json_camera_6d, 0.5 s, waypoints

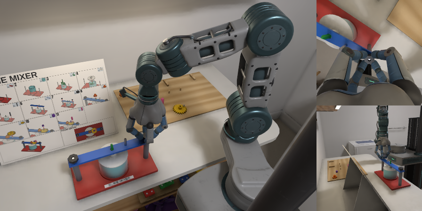R -39 99 789, -6 74 66, 98 -8 17, 21, tips 0 -20 156, 20 0 156, 0 21 156, -20 0 156. Base. Camera 736, 6 -74 -66
{"arm": {"position": [-0.039, 0.099, 0.789], "rotation": [-0.181, -0.663, 0.727, 0.982, -0.077, 0.175], "gripper": 0.021, "thumb": [0.000, -0.020, 0.156], "index": [0.020, 0.000, 0.156], "middle": [0.000, 0.021, 0.156], "ring": [-0.020, 0.000, 0.156]}, "base": [0.000, 0.000, 0.000]}

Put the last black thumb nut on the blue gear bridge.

{"arm": {"position": [-0.039, 0.099, 0.789], "rotation": [-0.183, -0.663, 0.726, 0.981, -0.078, 0.177], "gripper": 0.031, "thumb": [0.000, -0.026, 0.156], "index": [0.026, 0.000, 0.157], "middle": [0.000, 0.026, 0.156], "ring": [-0.027, 0.000, 0.157]}, "base": [0.000, 0.000, 0.000]}
